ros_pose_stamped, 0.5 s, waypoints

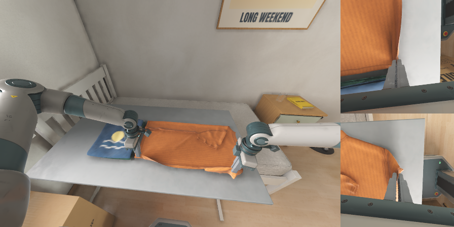R 422 -289 81, -6 0 -100, -98 21 6, 6. L 474 228 49, -9 0 -100, -100 1 9, 2. Base. Camera 139 8 664, 76 7 -65, 9 -100 0
right_pose: {position: {x: 0.4219, y: -0.2889, z: 0.0809}, orientation: {x: 0.629, y: -0.777, z: -0.017, w: 0.022}}
right_gripper: {position: 0.0057}
left_pose: {position: {x: 0.4741, y: 0.2277, z: 0.0490}, orientation: {x: 0.704, y: -0.709, z: -0.031, w: 0.031}}
left_gripper: {position: 0.0024}
base: {forward: 0.0000, left: 0.0000, turn_left: 0.000}

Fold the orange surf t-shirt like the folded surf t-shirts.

right_pose: {position: {x: 0.4966, y: -0.2886, z: 0.1114}, orientation: {x: 0.687, y: -0.723, z: -0.053, w: 0.056}}
right_gripper: {position: 0.0072}
left_pose: {position: {x: 0.5144, y: 0.2270, z: 0.0654}, orientation: {x: 0.701, y: -0.706, z: -0.068, w: 0.065}}
left_gripper: {position: 0.0012}
